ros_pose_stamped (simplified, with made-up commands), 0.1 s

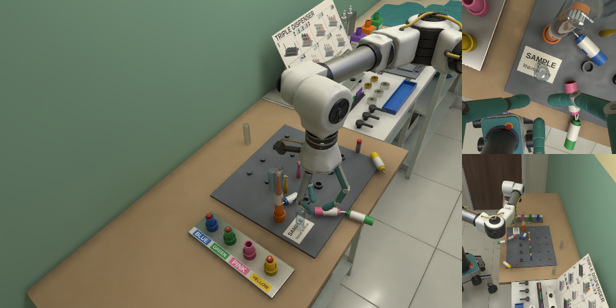R 449 -245 971, -1 -1 -100, -57 -82 2, 26, tips 0 -20 199, 17 9 199, -17 10 199. Base. Camera 452 269 1610, 25 -70 -67, -96 -24 -11
pose: {position: {x: 0.4487, y: -0.2452, z: 0.9713}, orientation: {x: 0.955, y: -0.297, z: -0.003, w: 0.009}}
gripper: {position: 0.0259}
thumb: {thumb_x: 0.0000, thumb_y: -0.0195, thumb_z: 0.1994}
index: {index_x: 0.0166, index_y: 0.0095, index_z: 0.1995}
middle: {middle_x: -0.0168, middle_y: 0.0096, middle_z: 0.1994}
base: {forward: 0.0000, left: 0.0000, turn_left: 0.000}

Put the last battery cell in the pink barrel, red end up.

pose: {position: {x: 0.4104, y: -0.3126, z: 0.9620}, orientation: {x: 0.955, y: -0.297, z: -0.004, w: 0.008}}
gripper: {position: 0.0255}
thumb: {thumb_x: 0.0000, thumb_y: -0.0196, thumb_z: 0.1994}
index: {index_x: 0.0166, index_y: 0.0094, index_z: 0.1996}
middle: {middle_x: -0.0169, middle_y: 0.0096, middle_z: 0.1993}
base: {forward: -0.0001, left: 0.0002, turn_left: 0.000}
